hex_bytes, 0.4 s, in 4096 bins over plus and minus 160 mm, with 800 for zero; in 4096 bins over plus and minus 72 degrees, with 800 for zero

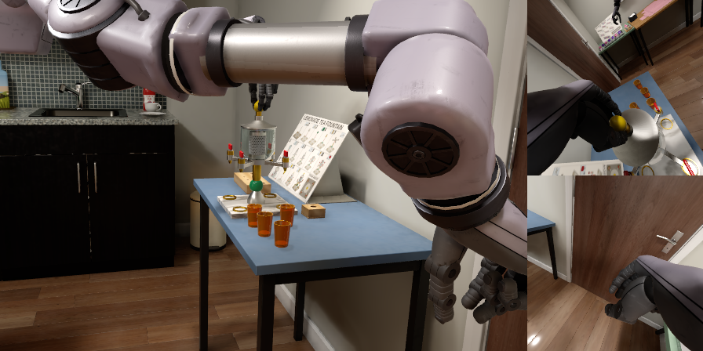R 187 203 407, -5 96 26, 94 -4 34, 19, tips 14 30 125, 22 64 125, 5 63 125, -11 40 66, -27 38 60. L -10 111 1508, 0 100 0, -49 0 87, 26, tips 16 -24 125, 22 -66 126, 5 -65 126, -12 -42 56, -28 -40 52. Base. Camera 440, 1 21 98, 100 -3 0

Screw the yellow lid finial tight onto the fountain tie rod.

800800800800800800CDE8008008008008008008008008008008008008008008007FF8018057F87FC74098E8028617FA80F78A7F78007967FE8018128337FD80E827800800800
